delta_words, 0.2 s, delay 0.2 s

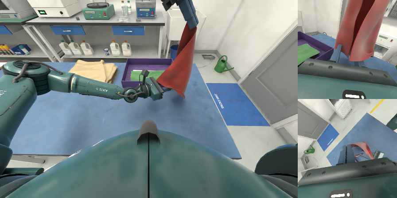R 132 89 364, 62 77 -14, -50 26 -83, 2. L 108 338 365, 91 7 40, 41 -1 -91, 36. Base. Head 0 52. Camera 468, 0 78 62, 100 0 0

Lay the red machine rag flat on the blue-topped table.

R close 2 L close 36 B500500500 E499500
